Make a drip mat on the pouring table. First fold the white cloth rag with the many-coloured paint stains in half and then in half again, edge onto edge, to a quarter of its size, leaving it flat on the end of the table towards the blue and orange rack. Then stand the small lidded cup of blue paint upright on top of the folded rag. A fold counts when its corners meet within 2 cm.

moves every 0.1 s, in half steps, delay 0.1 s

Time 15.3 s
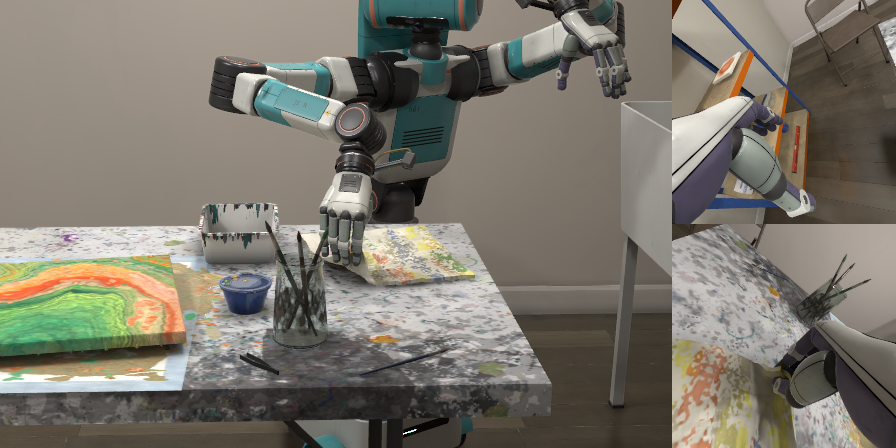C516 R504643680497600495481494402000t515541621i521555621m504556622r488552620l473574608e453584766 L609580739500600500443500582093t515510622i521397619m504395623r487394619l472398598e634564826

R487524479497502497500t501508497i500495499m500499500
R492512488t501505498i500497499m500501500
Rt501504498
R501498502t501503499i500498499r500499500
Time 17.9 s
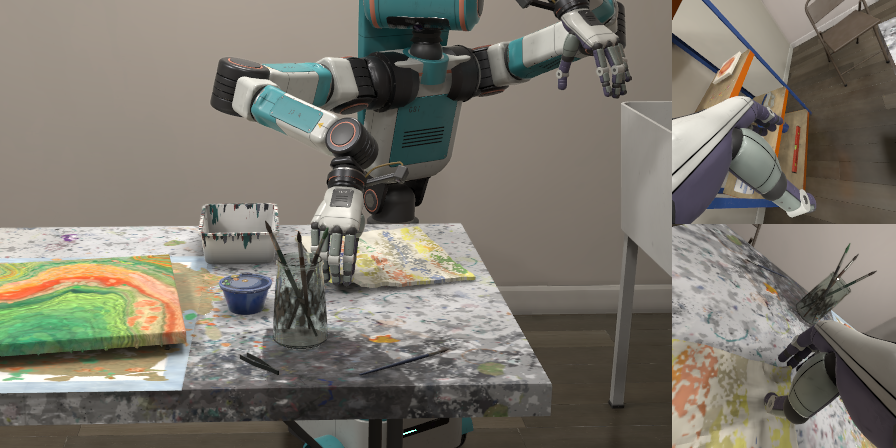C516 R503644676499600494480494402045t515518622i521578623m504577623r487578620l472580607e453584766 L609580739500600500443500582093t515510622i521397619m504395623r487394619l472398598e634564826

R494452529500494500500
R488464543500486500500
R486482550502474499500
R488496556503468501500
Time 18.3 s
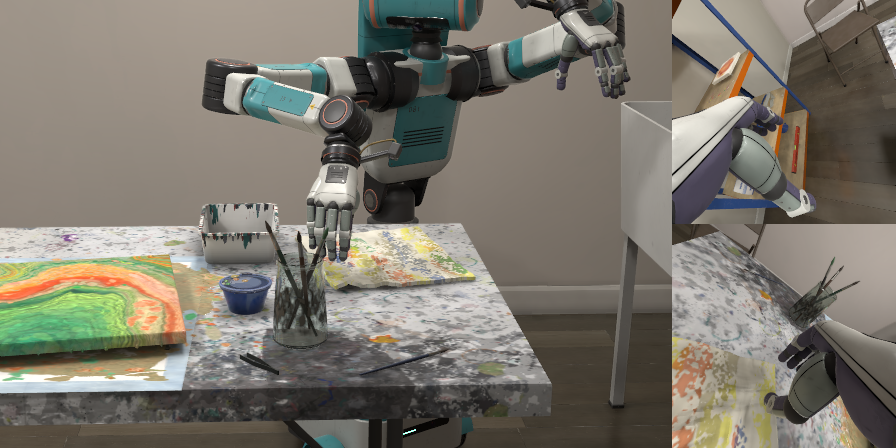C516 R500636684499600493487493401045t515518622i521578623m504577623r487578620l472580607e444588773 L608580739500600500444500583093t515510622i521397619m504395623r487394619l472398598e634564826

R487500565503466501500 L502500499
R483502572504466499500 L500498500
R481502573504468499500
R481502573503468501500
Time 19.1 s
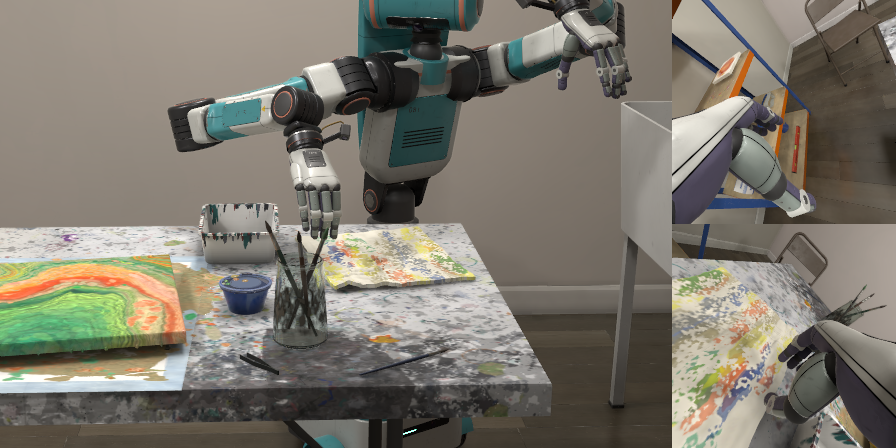C516 R492637715501600497538497408045t515518622i521578623m504577623r487578620l472580607e428612799 L609580739500600500443500582093t515510622i521397619m504395623r487394619l472398598e634564826

R480504569504472499500
R482508571503476501500
R482510571503480501500e489530560
R486508561502484499500
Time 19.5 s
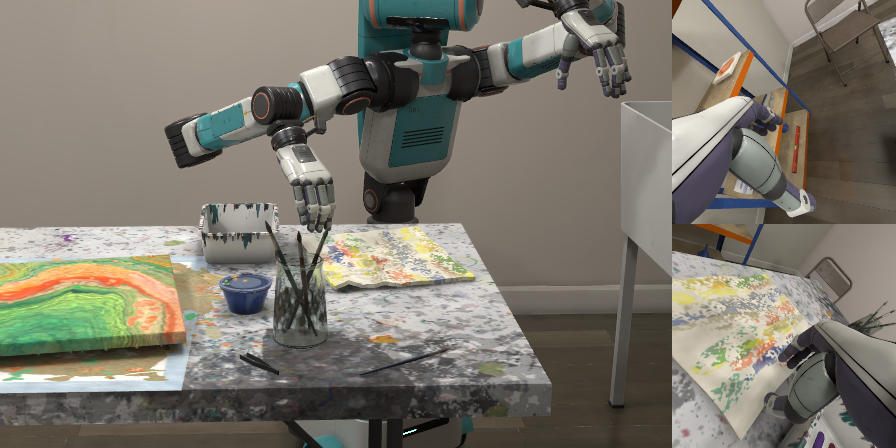C516 R489638730501600498556498417045t515518622i521578623m504577623r487578620l472580607e426621812 L609580739500600500443500582093t515510622i521397619m504395623r487394619l472398598e634564826

R487506546502488499500
R492504528500492500500
R498502513
hold
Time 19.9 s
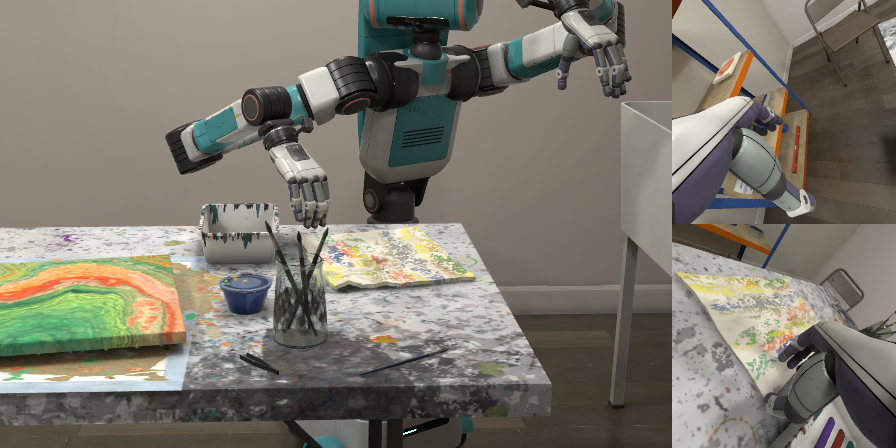C516 R486640739501600498562498422045t515518622i521578623m504577623r487578620l472580607e425625818 L609580739500600500443500582093t515510622i521397619m504395623r487394619l472398598e634564826

hold
hold
R500518500502498499500
R502538499
R502540499500498500500
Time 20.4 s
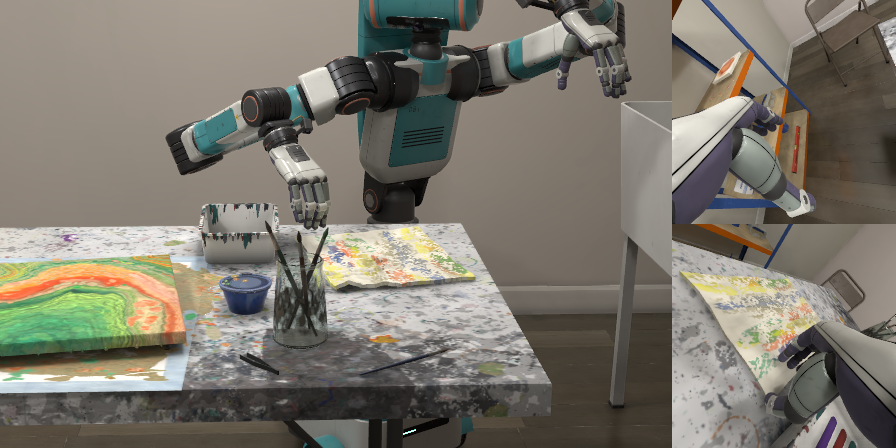C516 R486643739502600499563498422045t515518622i521578623m504577623r487578620l472580607e425625819 L609580739500600500443500582093t515510622i521397619m504395623r487394619l472398598e634564826

R500532500
R498518501
hold
hold
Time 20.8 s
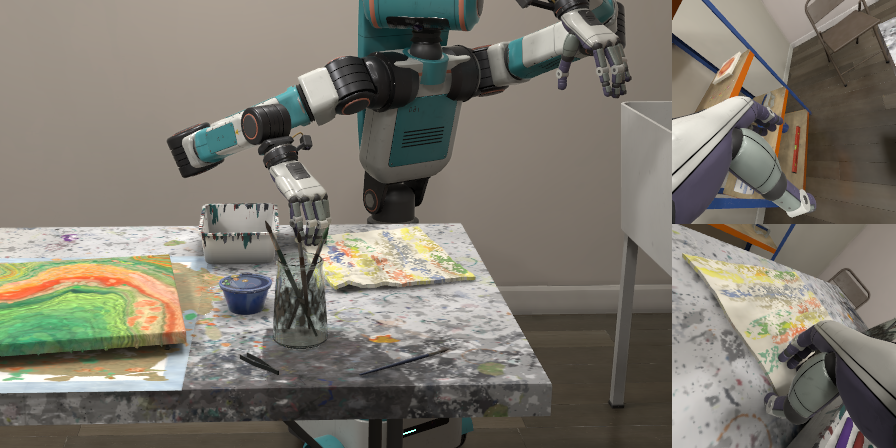C516 R486648739502600499563498423045t515518622i521578623m504578622r487578620l472580607e426627821 L609580739500600500443500582093t515510622i521397619m504395623r487394619l472398598e634564826

R502504499t500502500i500498500m500499500r500498500l500498500
Rt500505500i500495500m500496500r500494500l500495501
R501504497l500496501
R503504497i500496500m500496500r500494500l500496501
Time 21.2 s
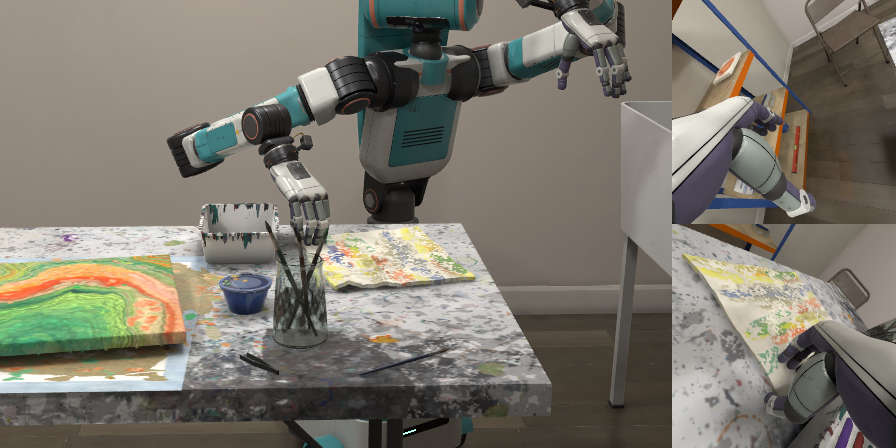C516 R487648738501600499563498423040t515520622i521575623m504575622r487573620l472576608e426626820 L609580739500600500443500582093t515510622i521397619m504395623r487394619l472398598e634564826

R503504497t500504500i500496500m500496500r500494500l500494500
Rt500504500r500494500l500496500
R501504497t500504500i500497500m500497501r500494500l500496500
R503504497t500505500i500497500m500497501r500494500l500495500
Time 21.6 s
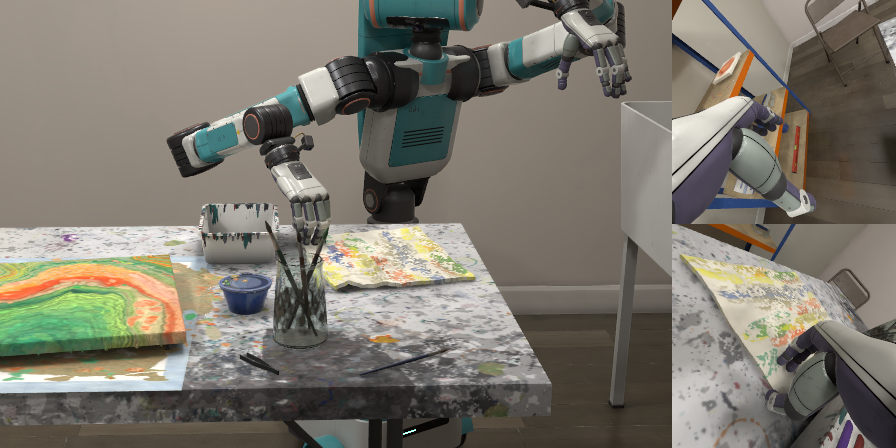C516 R487648738501600499564498423034t515523622i521571623m504571622r487566620l472570608e426626819 L609580739500600500443500582093t515510622i521397619m504395623r487394619l472398598e634564826

R503504497t500505500i500497500m500496500r500494500l500494500
Rt500505500i500497500m500496500r500494500l500495500
R501504497t500505500i500497500m500496500l500495500
R503504497t500506499i500497500m500496500l500495500
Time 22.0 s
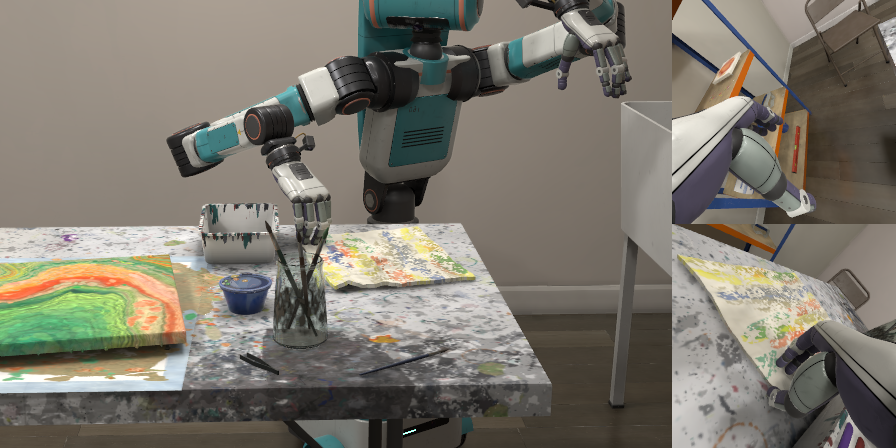C516 R488648737501600499563498423025t515527622i521567623m504566623r487559620l472564608e426626818 L609580739500600500443500582093t515510622i521397619m504395623r487394619l472398598e634564826

Rt500506499i500497500m500496500
R501504497t500505500i500497500m500496500
R501504497t500504500i500497500
R501504497t500504501i500497500m500496501
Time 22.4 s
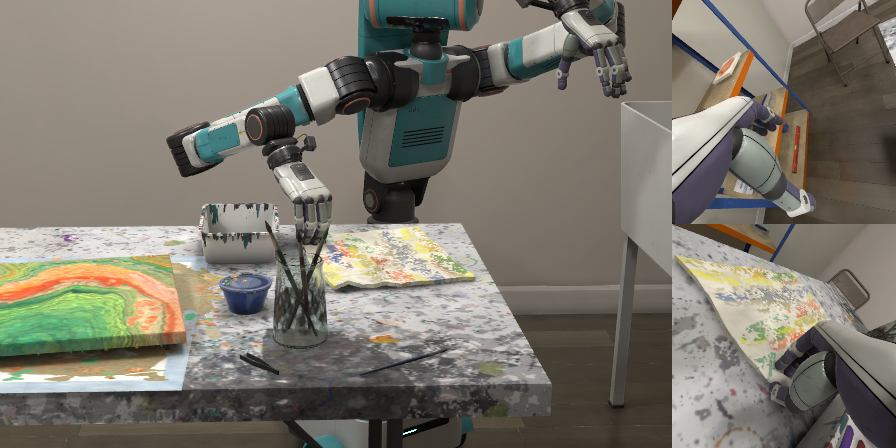C516 R489648736502600498564498423014t515533622i521563623m504561622r487558620l472560608e426625818 L609580739500600500443500582093t515510622i521397619m504395623r487394619l472398598e634564826

Rt500504500i500497499
Rt500504500i500497499m500497500
Rt501505498m500499500r500498500l501498500
Rt502516493i500493498m500497498r500497500l501497500
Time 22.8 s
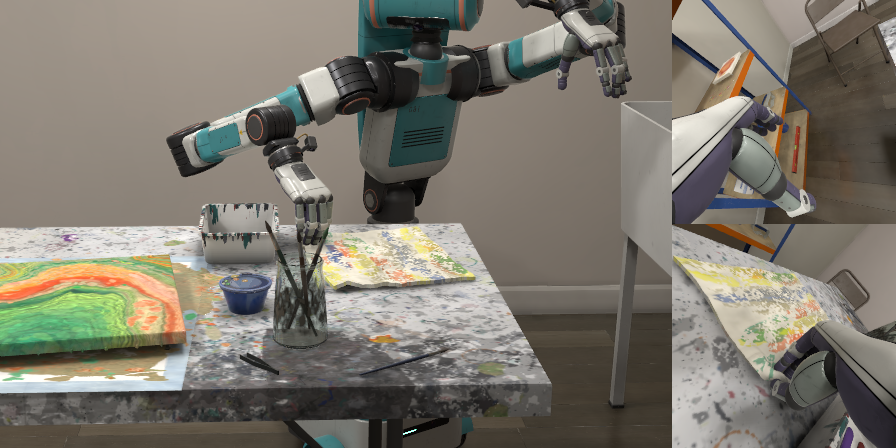C516 R489648736502600498564498423007t515537622i521559622m504558623r487558620l472560608e426625817 L609580739500600500443500582093t515510622i521397619m504395623r487394619l472398598e634564826

R499504503t503524488i499488497m500494497
Rt503523488l500499500
Rt503521489
Rt503521490i500489496m501493498r500498500l500498500
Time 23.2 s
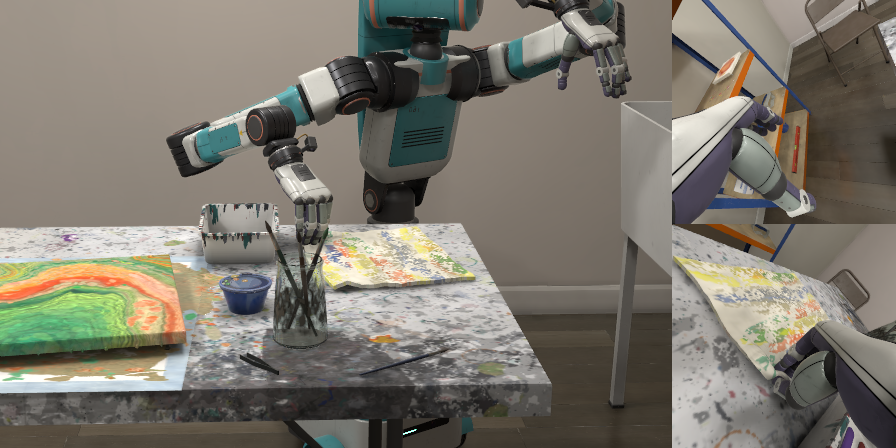C516 R489648736502600498564498423002t515541621i521558622m504558622r487555620l473557607e426625817 L609580739500600500443500582093t515510622i521397619m504395623r487394619l472398598e634564826

R498502501t503517493i500492498m501494499
R499492498t502513495i500494498m500495499
R502478493500500500500t501511496i500494498m500496499
R503458484497500499500t501509497i500495499r500499500l500499500
R505442477497500497500t501506498i500497499
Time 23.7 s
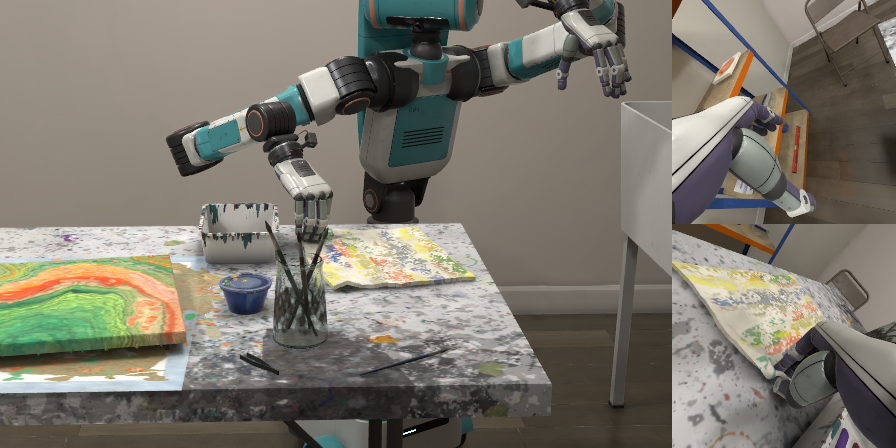C516 R489643734502600498564497423003t515540621i521558622m504558623r488553620l473555607e426624814 L609580739500600500443500582093t515510622i521397619m504395623r487394619l472398598e634564826

R508436466t501504498i499498499m500497499l500499500
R512436457497500499500t500503499
R514442450t500502500i500499500
R516448443m500498500
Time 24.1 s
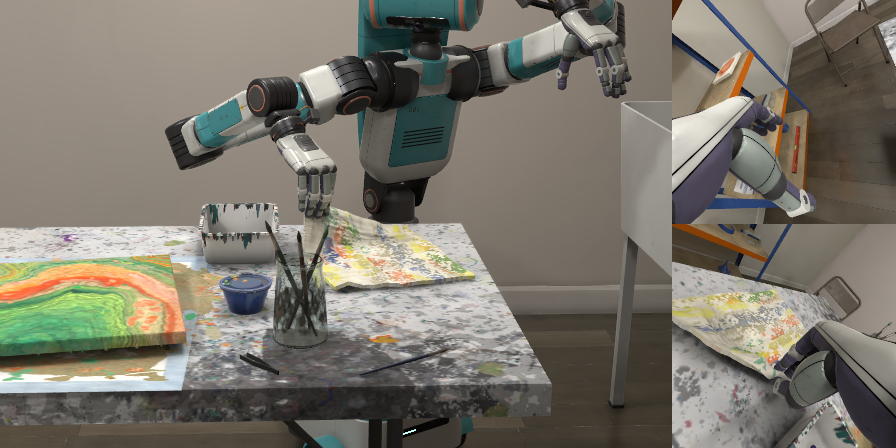C516 R492630725503600496564495423004t515539622i521558622m504557623r488552620l472554607e427617803 L609580739500600500443500582093t515510622i521397619m504395623r487394619l472398598e634564826

R515460434
R516472430
R517488428t500502499r500499500l500499500
R516500426
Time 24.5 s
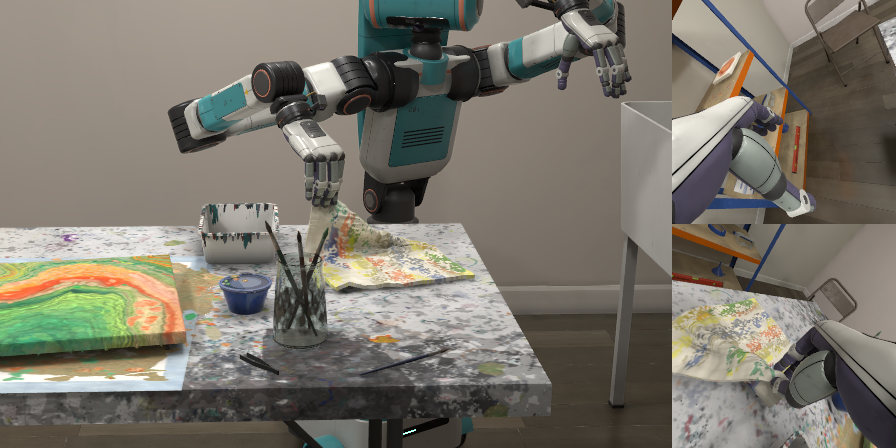C516 R495624710503600497564496423004t515539622i521558622m504557623r488552620l472554607e431605790 L609580739500600500443500582093t515510622i521397619m504395623r487394619l472398598e634564826

R513512429
R513520433
R510522446t500502500
R507518462
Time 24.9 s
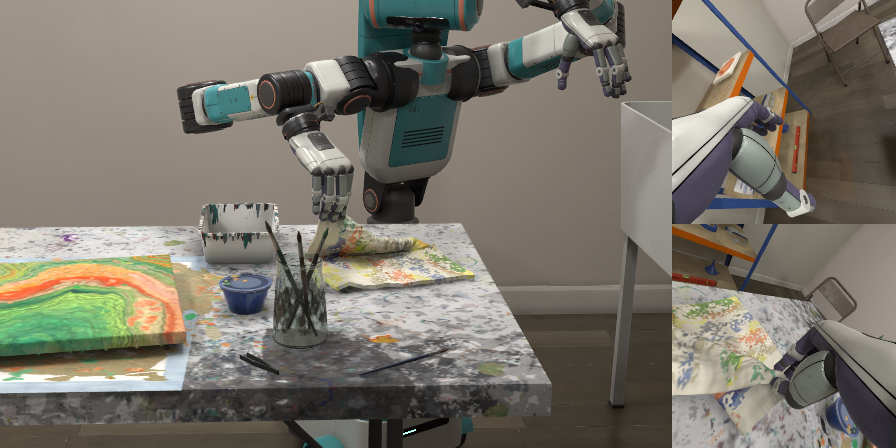C516 R498627695503600497564496423005t515538622i521558622m504557623r488552620l472553607e437595781 L609580739500600500443500582093t515510622i521397619m504395623r487394619l472398598e634564826

R504510480
hold
hold
hold
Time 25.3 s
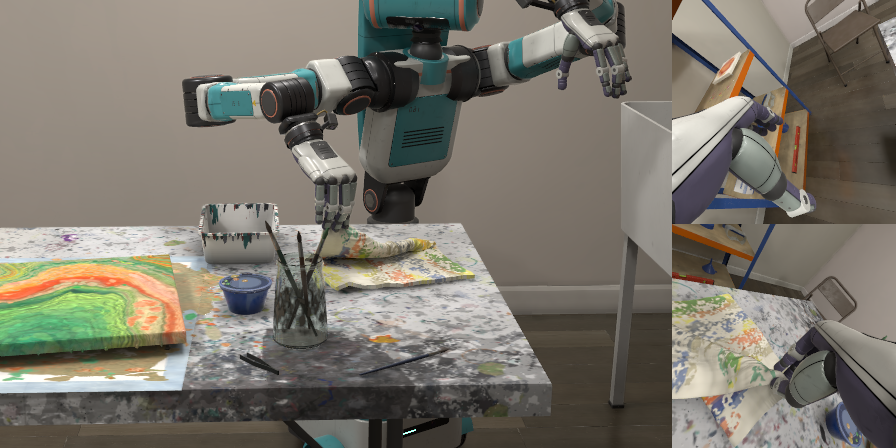C516 R499629692503600496563495423005t515538622i521558622m504557623r488552620l472553607e438594780 L609580739500600500443500582093t515510622i521397619m504395623r487394619l472398598e634564826

hold
R503512489
R505526477
R509538470
R511542467
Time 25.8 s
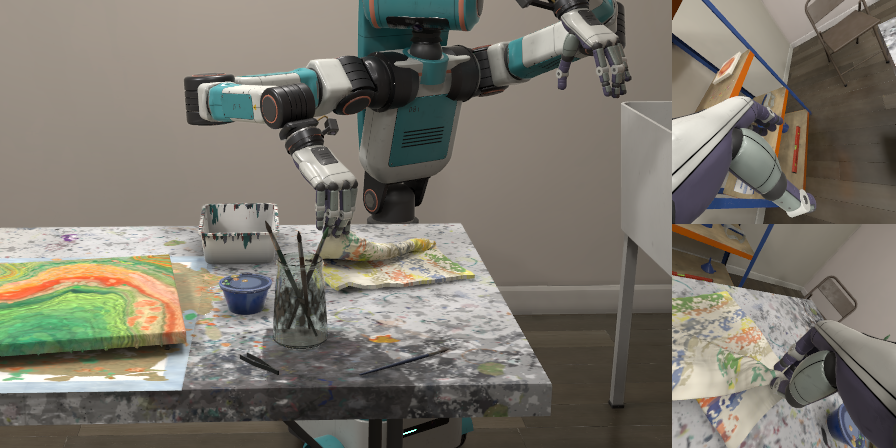C516 R500633689503600496563495423005t515538622i521558622m504557623r488552620l472553607e440591777 L609580739500600500443500582093t515510622i521397619m504395623r487394619l472398598e634564826

R510542465
R510540465e525490473
R508532472
R505522482
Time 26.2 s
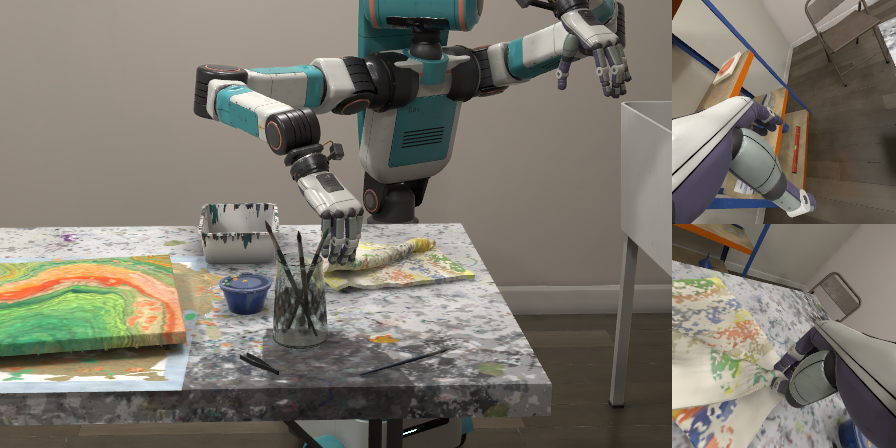C516 R502642681503600497563496423005t515538622i521558622m504557623r488552620l472553607e446588771 L609581739500600500443500582093t515510622i521397619m504395623r487394619l472398598e634564826

R502508493
hold
hold
R500498500i500499500
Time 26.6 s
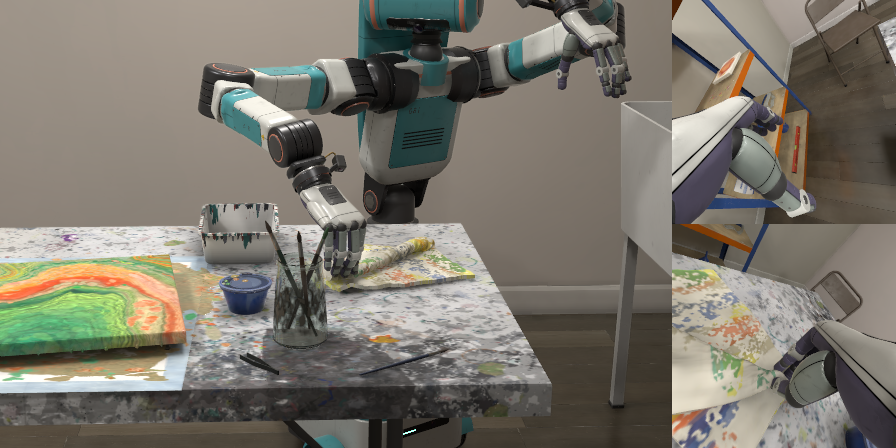C516 R503644680503600496563495423005t515538622i521558622m504557623r488552620l472553607e447588771 L609580739500600500443500582093t515510622i521397619m504395623r487394619l472398598e634564826

Rt500496500i500504501m500504500r499506501l499506501
Rt500487500i500512501m500514500r499517501l498514501
Rt500481500i500514501m500517500r500523500l500523500
Rt500483499i500511500m500512499r501516499l500516500
Ri500509499m500509499r501507499l501512499
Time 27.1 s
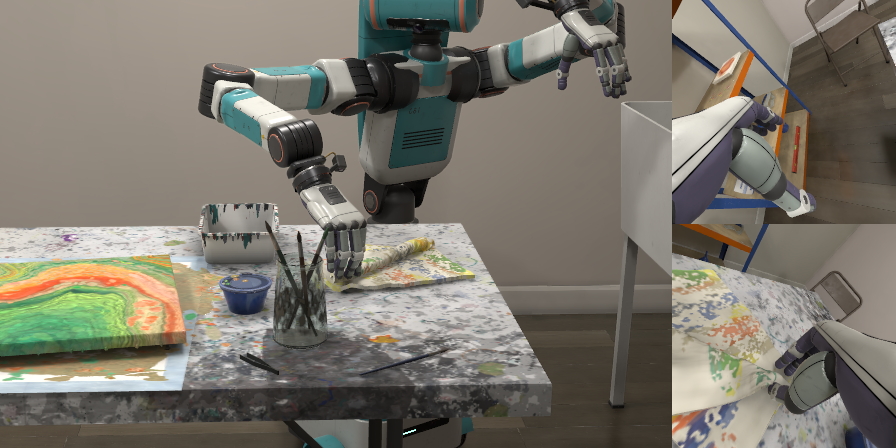C516 R503644679503600496563495423032t515524623i521571624m504571623r487570621l471571608e447588770 L609580739500600500443500582093t515510622i521397619m504395623r487394619l472398598e634564826

Rr500506499l501506499
hold
hold
Rr500501500
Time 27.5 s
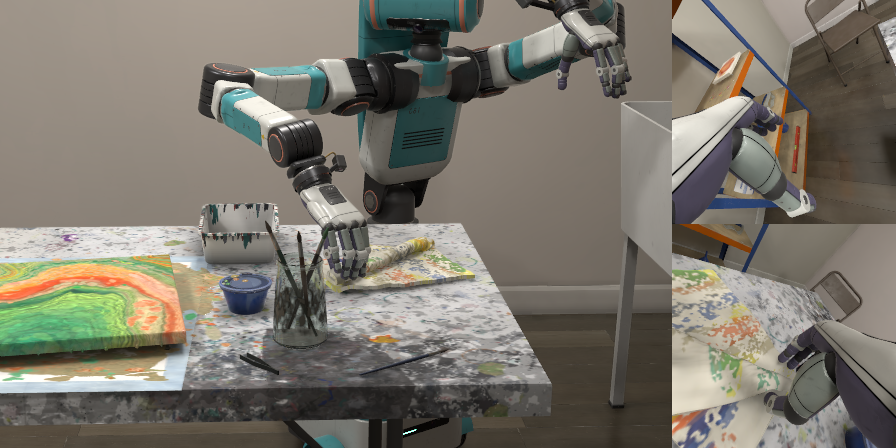C516 R503644679503600496563495423045t515518622i521577623m504578623r487578619l472579607e447588770 L609580739500600500443500582093t515510622i521397619m504395623r487394619l472398598e634564826

hold
hold
R500500500
hold
R500498500
R500498500
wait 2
R500496500
R500480500
R500460506
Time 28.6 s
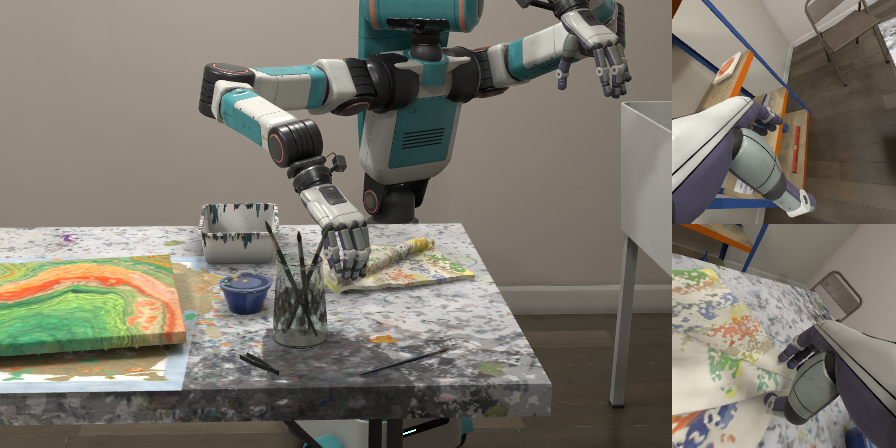C516 R503644679503600496563495423046t515517622i521577623m504578623r487578619l472579607e447588770 L609580739500600500443500582093t515510622i521397619m504395623r487394619l472398598e634564826

R504448520
R512448538499496503500
R519468561494488506500
R525492580491482511500
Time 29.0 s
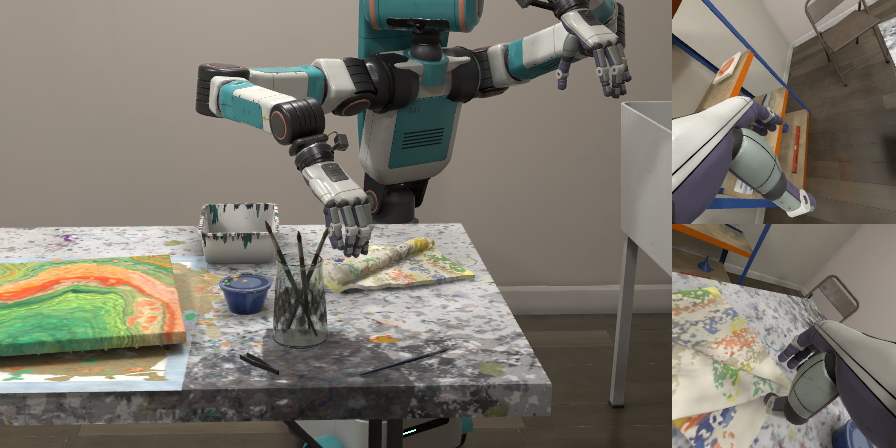C516 R504633685502600495565495424046t515517622i521578623m504578623r487578619l472579607e442589775 L609580739500600500443500582093t515510622i521397619m504395623r487394619l472398598e634564826

R528506590489480512500
R529508593489478512500e467538535
R530510595491480511500e473532534
R530510595493480511500e477528532
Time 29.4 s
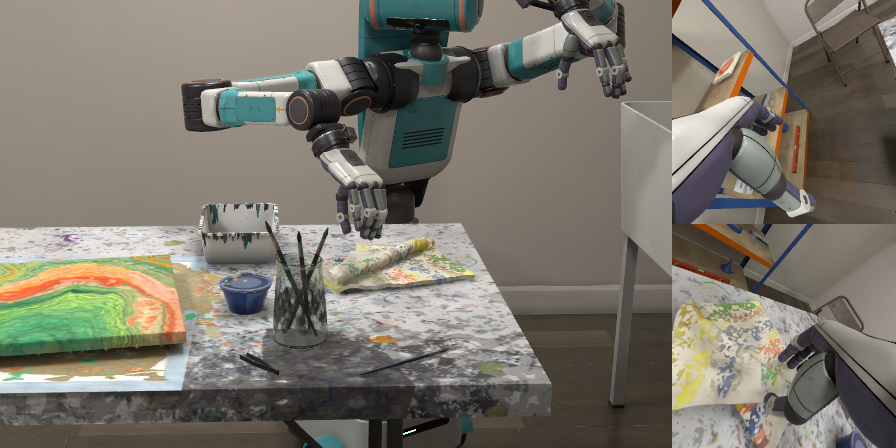C516 R510634704494599485577495436046t515517622i521578623m504578623r487578619l472579607e435598783 L609580739500600500443500582093t515510622i521397619m504395623r487394619l472398598e634563826

R527512586493482511500
R523508574492484509500
R516504558495488506500
R513502540497492505500
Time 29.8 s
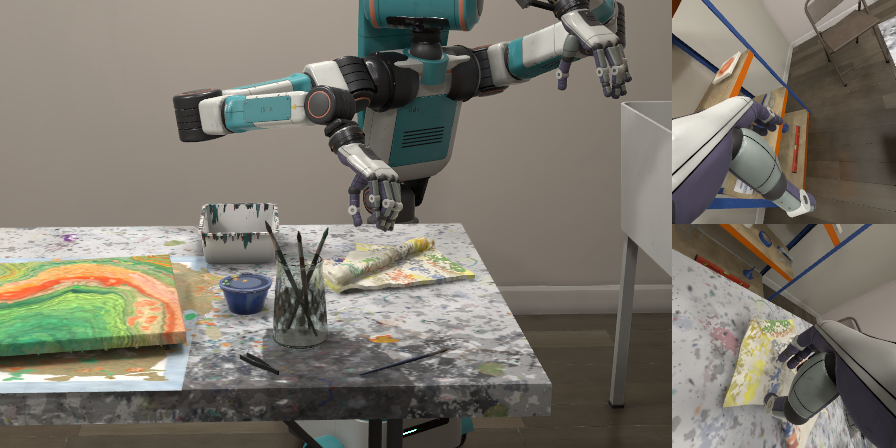C516 R516636722489597478584497447046t515517622i521578623m504578623r487578619l472579607e432603789 L609580739500600500443500582093t515510622i521397619m504395623r487394619l472398598e634564826

R507502521
hold
hold
hold
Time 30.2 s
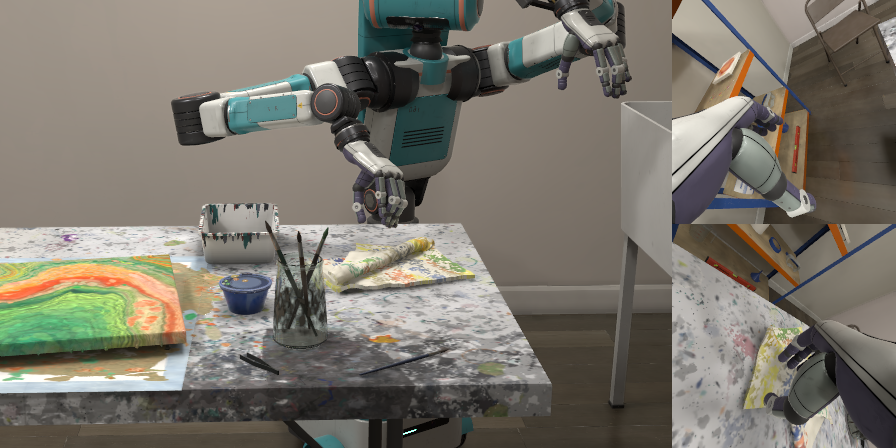C516 R517637726488597477586498448046t515517622i521578623m504578623r487578619l472579607e432604789 L609580739500600500443500582093t515510622i521397619m504395623r487394619l472398598e634564826

R490514503500492500500
R478530505500484500500
R472538505500482500500
R477540505500482500500
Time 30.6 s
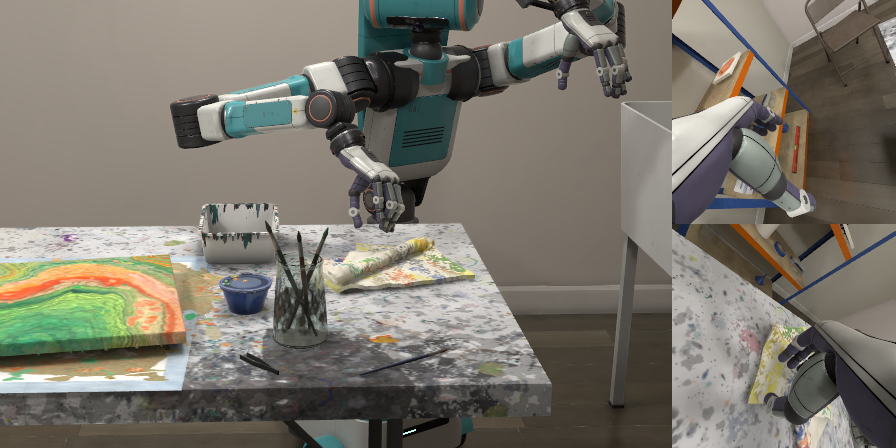C516 R514641726490597476589498455046t515517622i521578623m504578623r487578619l472579607e430608794 L609580739500600500443500582093t515510622i521397619m504395623r487394619l472398598e634564826

R485538505500488500500
R494530502
R498516501
hold
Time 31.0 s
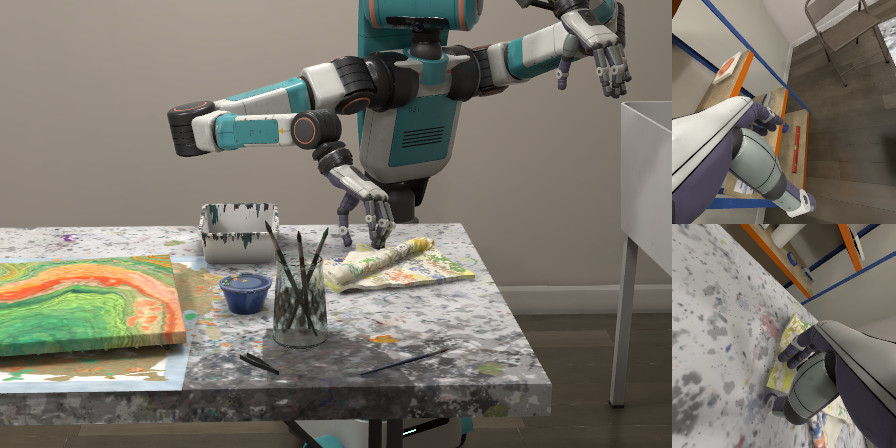C516 R511648727492597475592498462045t515517622i521577622m504578623r487578619l472579607e429611796 L609580739500600500443500582093t515510622i521397619m504395623r487394619l472398598e634564826

hold
R500504500t500501500i500499500m500499500r500498500l500498500
R502504499t500504500i500495500m500496500r500495500l500495501
R504504499r500495500l500496501
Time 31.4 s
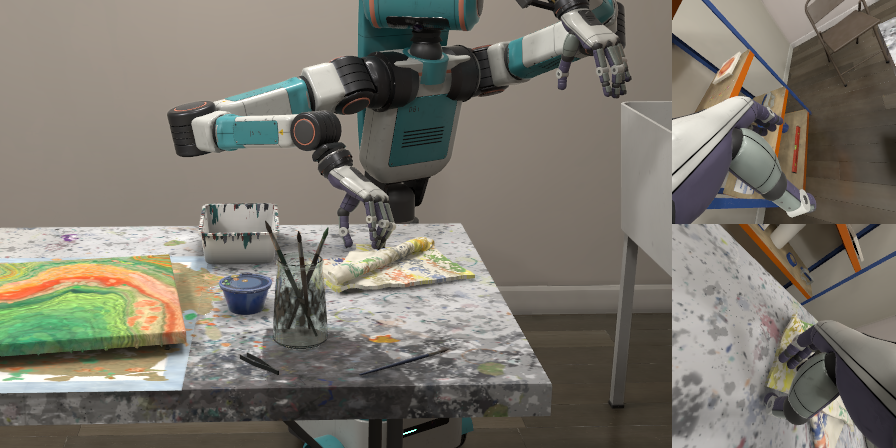C516 R512648727492597475592498462043t515518621i521576622m504576623r487576620l472577607e429610796 L609580739500600500443500582093t515510622i521397619m504395623r487394619l472398598e634564826

R504504499t500504500m500496500r500495500l500495501
R502504499t500503500m500496500r500495500l500494500
R502504499t500503500i500497500m500496500r500495500l500496500
R502504499t500503500m500496500r500495500l500497500
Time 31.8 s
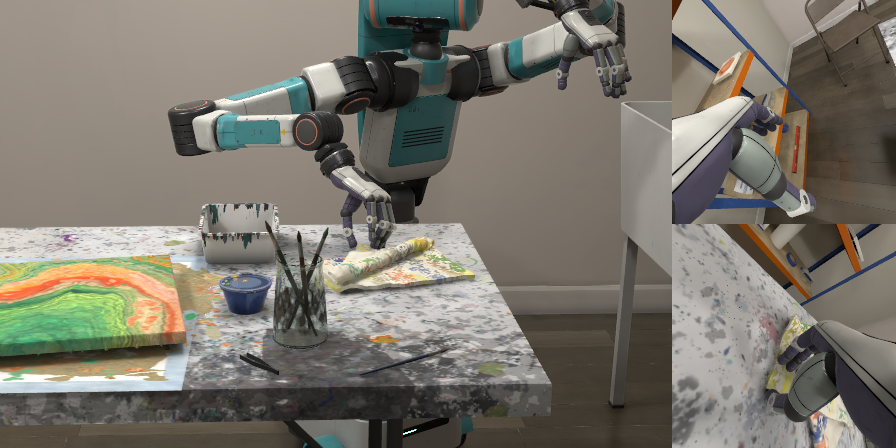C516 R513648727492597475592497462035t515522622i521572622m504571623r487570620l472570608e429610795 L609580739500600500443500582093t515510622i521397619m504395623r487394619l472398598e634564826

R501504497t500504500m500496500r500495500l500495500
R503504497m500496500r500495500l500494500
Rt500504500i500499500m500496500r500495500
R502504499t500504500i500499500m500496500r500495500l500495500
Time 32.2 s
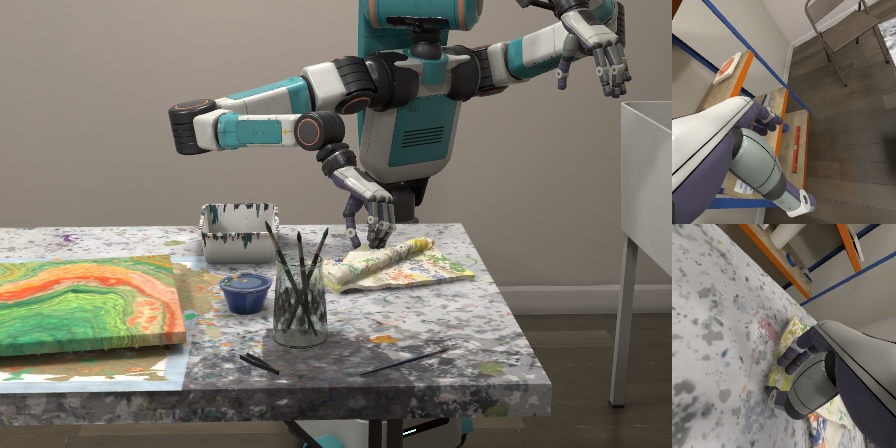C516 R513648726492597475592498462027t515526622i521569622m504566623r487564620l472565608e429609794 L609580739500600500443500582093t515510622i521397619m504395623r487394619l472398598e634564826

R504504499t500504500m500496500r500495500l500495500
Rt500504500m500496500r500496500
R504504499t500504500i501500501m500496500
Rt500504500m500496500
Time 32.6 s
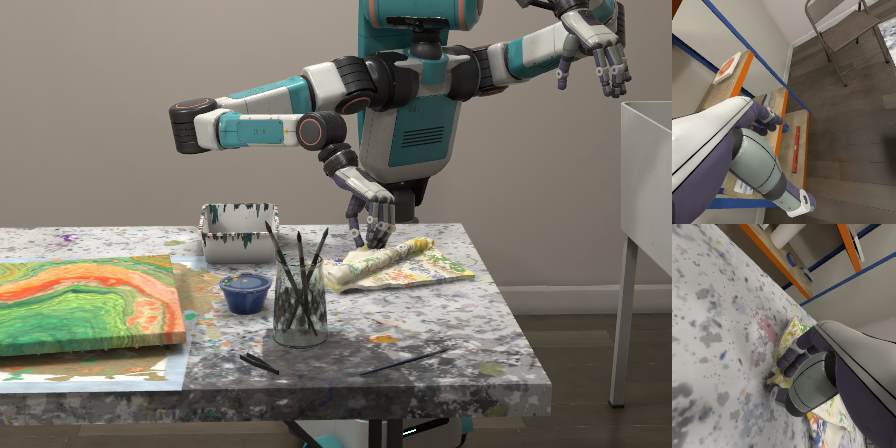C516 R514648726492597475592498462018t515531622i520566622m504561623r487558620l472560608e430608794 L609580739500600500443500582093t515510622i521397619m504395623r487394619l472398598e634564826

R503504497t500504500i501500501m500496500
R502504499t500504500i500498500
Rt500504500i500498500
Rt500504500i500498500
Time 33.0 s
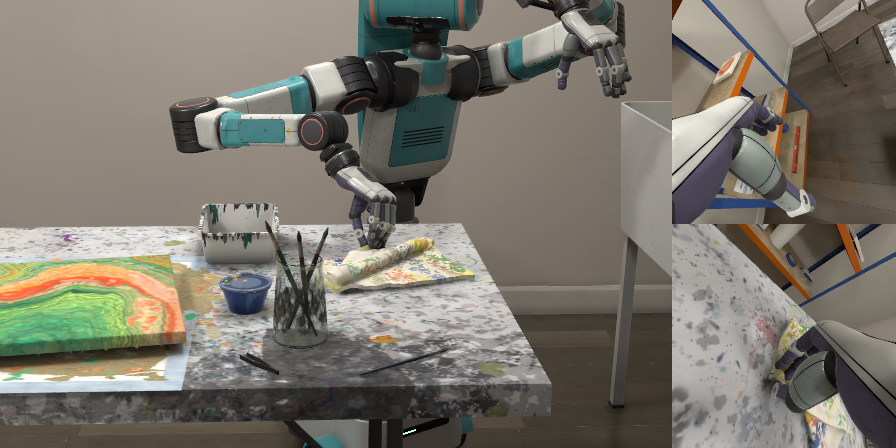C516 R515648726492597475592498462011t515535622i521563622m504558623r487558620l472560608e430608793 L609580739500600500443500582093t515510622i521397619m504395623r487394619l472398598e634564826

hold
Ri500497500
hold
R498502501i500497499
